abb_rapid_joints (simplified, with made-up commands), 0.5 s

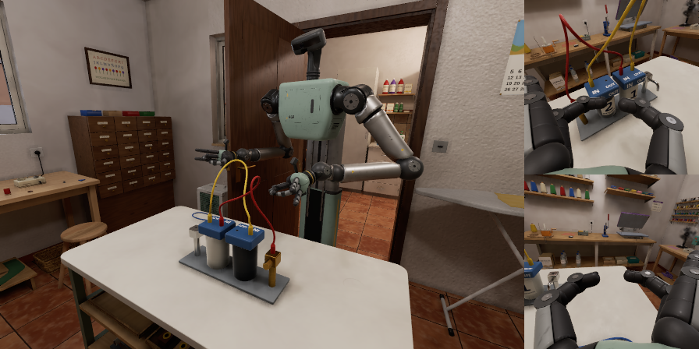R joints -36 5 9 132 -6 -5 90, 483 -284 304, 100 2 1, 2 -99 17, 31, tips 0 -25 129, 23 103 129, 0 24 130, -23 102 129. L joints -12 44 -41 130 35 -26 98, 504 165 252, 95 -21 -24, -26 -95 -18, 14, tips 0 18 128, 23 -101 131, 0 -14 128, -23 -100 131. Torso joints 896. Base. Camera 1098 672 521, -70 -67 -25, -69 72 2
T_ROB_R: MoveAbsJ [-36.5,5.0,9.2,132.2,-5.8,-5.1,90.5], v10, fine, tool0;
T_ROB_R: g_MoveTo 31.3;
T_ROB_R: Set_thumb [0.0,-25.1,128.7];
T_ROB_R: Set_index [23.0,102.6,129.3];
T_ROB_R: Set_middle [0.0,23.9,130.4];
T_ROB_R: Set_ring [-23.0,102.5,129.1];
T_ROB_L: MoveAbsJ [-12.5,43.6,-41.3,129.5,35.1,-26.3,97.5], v10, fine, tool0;
T_ROB_L: g_MoveTo 14.2;
T_ROB_L: Set_thumb [0.0,17.8,127.8];
T_ROB_L: Set_index [23.0,-100.8,130.9];
T_ROB_L: Set_middle [0.0,-14.1,128.5];
T_ROB_L: Set_ring [-23.0,-100.4,131.2];
Set_torso [896.0];
Set_base [0.0,0.0,0.0];

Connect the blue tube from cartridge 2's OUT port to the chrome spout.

T_ROB_R: MoveAbsJ [-34.8,0.3,13.9,124.9,1.4,-0.8,88.5], v200, fine, tool0;
T_ROB_R: g_MoveTo 32.0;
T_ROB_R: Set_thumb [0.0,-25.6,128.8];
T_ROB_R: Set_index [23.0,102.0,129.6];
T_ROB_R: Set_middle [0.0,24.2,130.3];
T_ROB_R: Set_ring [-23.0,102.4,129.4];
T_ROB_L: MoveAbsJ [-0.2,31.8,-48.1,118.3,17.8,-44.6,100.3], v300, fine, tool0;
T_ROB_L: g_MoveTo 18.1;
T_ROB_L: Set_thumb [0.0,18.8,128.9];
T_ROB_L: Set_index [23.0,-103.1,129.5];
T_ROB_L: Set_middle [0.0,-17.2,130.8];
T_ROB_L: Set_ring [-23.0,-103.1,128.7];
Set_base [0.0,0.1,0.0];
